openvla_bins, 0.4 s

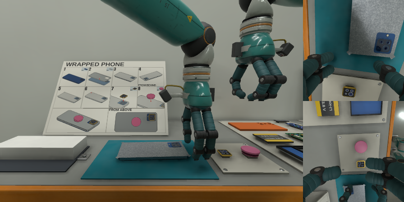R 235 -3 335, 0 99 14, 1 14 -99, 34, tips 0 -26 129, 12 25 130, -12 25 130. L 100 102 326, 0 99 12, -9 -12 99, 63, tips 0 41 146, 12 -39 147, -12 -39 146. Base. Head 0 8. Camera 182, 0 -99 -14

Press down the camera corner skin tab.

128 128 128 128 128 128 68 128 128 128 128 128 128 128 128 128 128 132 150 129 109 125 129 128 128 128 128 128 128 128 128 128 128 128 128 128 128
